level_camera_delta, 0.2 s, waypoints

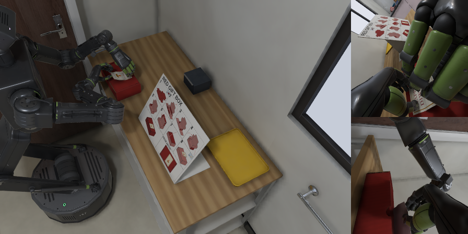R -333 1077 1128, 75 45 49, -24 -51 83, 15, tips 15 32 124, 21 62 125, 4 62 125, -13 64 121, -27 66 109. L -250 1101 1160, 21 97 15, -64 1 77, 28, tips 15 -25 125, 21 -68 125, 4 -68 125, -13 -69 121, -28 -71 109. Base. Camera 1188, 2 79 61, 100 -3 0

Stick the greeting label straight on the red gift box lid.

R492500495500500500501t500499500i500500500m500501501r500499500l500500500 L499508500501500502504t500500500i501492502m500500500r500500500l500500500 B500500500
